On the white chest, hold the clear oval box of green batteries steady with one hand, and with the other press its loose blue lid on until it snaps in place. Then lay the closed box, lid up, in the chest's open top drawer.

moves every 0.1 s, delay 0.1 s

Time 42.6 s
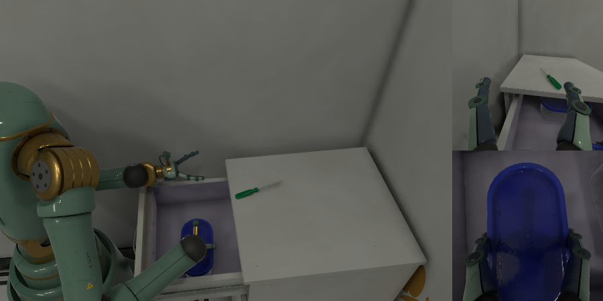C545 R477731385498584554600500504083t500451596i500548597e432681319 L478694427598498520520500402083t500549596i500451597e373698418

hold
hold
L500499500
hold
hold
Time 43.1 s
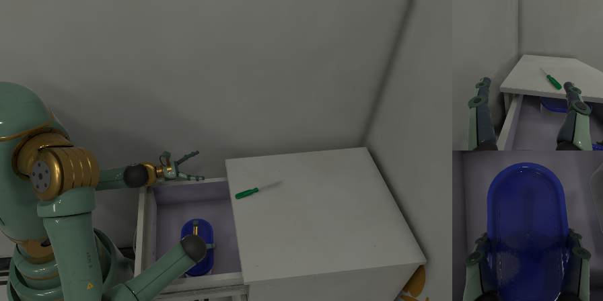C545 R477731385498584554600500504083t500451596i500548597e433681319 L478694427598498520520500402083t500549596i500451597e373698418

hold
R499499500
hold
hold
hold
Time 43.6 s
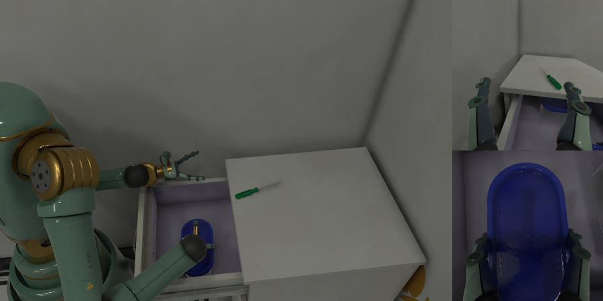C545 R477731385498584554600500504083t500451596i500548597e433681319 L478694427598498520520500402083t500549596i500451597e373698418

hold
hold
hold
hold
Rt500526504i500457501
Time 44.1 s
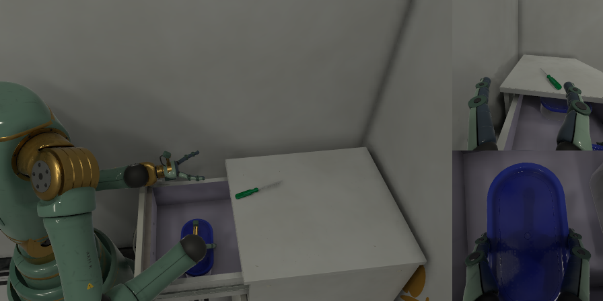C545 R477731385498584554600500504083t500451596i500548597e433681319 L478694427598498520520500402083t500549596i500451597e373698418

R499500500t500510503i500484504
R499501500t500499500i500501500
Rt500497499i500503499
Rt500496498i500504498
Rt500490493i500510493
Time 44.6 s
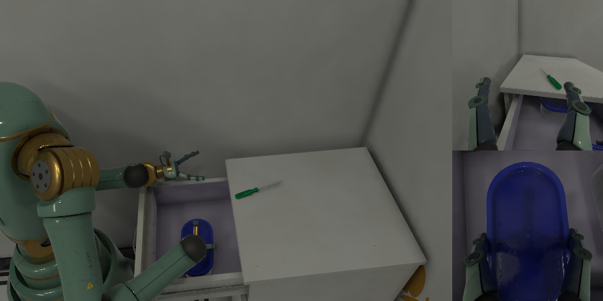C545 R477731385498584554600500504083t500448595i500552595e433681319 L478694427598498520520500402083t500549596i500451597e373698418

Rt500489493i500511493
Rt500493495i500508495
Rt500499499i500502498
hold
Ri500499501
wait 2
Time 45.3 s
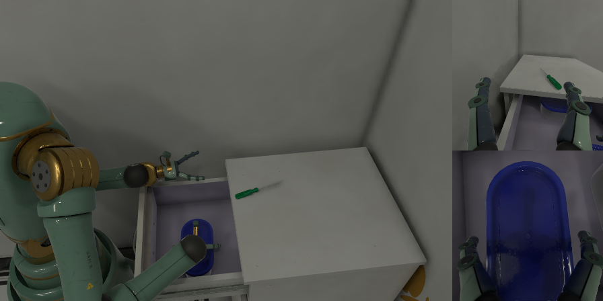C545 R477731385498584554600500504083t500439589i500561590e432681319 L478694427598498520520500402083t500549596i500451597e373698418

hold
R499498500
R499489500
R499478499
R499467499
R499459500
R499454500
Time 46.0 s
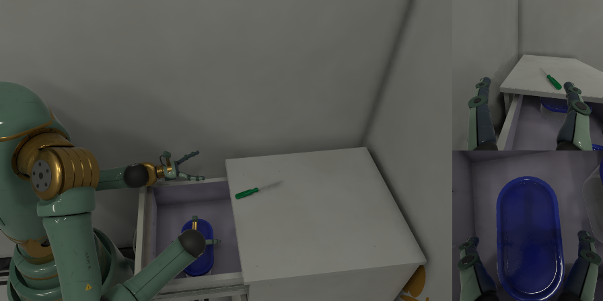C545 R477723385498584554600500503083t500439589i500560590e433679317 L478694427598498520520500402083t500549596i500451597e373698418

R500451500
R499454500
R499459500500499500500
R499468500
R499476500
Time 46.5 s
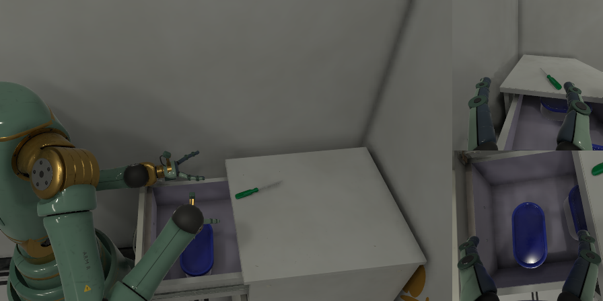C545 R477699385498584554600500504083t500439589i500560590e438673313 L478694427598498520520500402083t500549596i500451597e373698418

R499486500
hold
hold
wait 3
R500500500
hold
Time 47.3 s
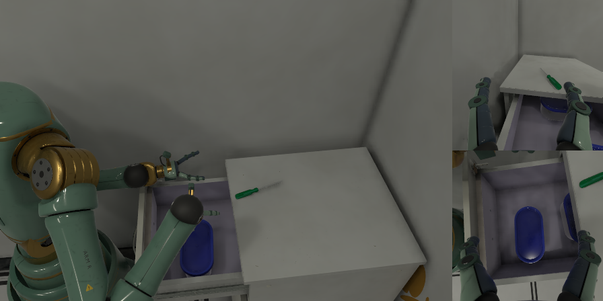C545 R477693385498584554600500504083t500439589i500560590e441671313 L478694427598498520520500402083t500549596i500451597e373698418

hold
hold
hold
hold
hold
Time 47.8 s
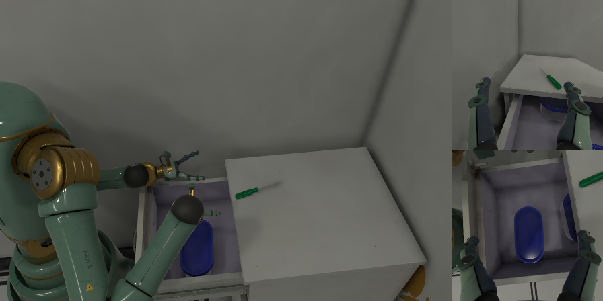C545 R477693385498584554600500504083t500439589i500560590e441671313 L478694427598498520520500402083t500549596i500451597e373698418

hold
hold
hold
hold
hold
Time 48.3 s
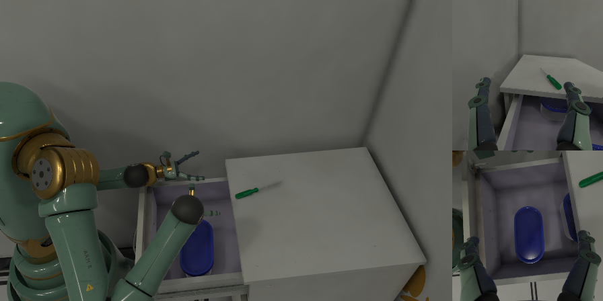C545 R477693385498584554600500504083t500439589i500560590e441671313 L478694427598498520520500402083t500549596i500451597e373698418

done
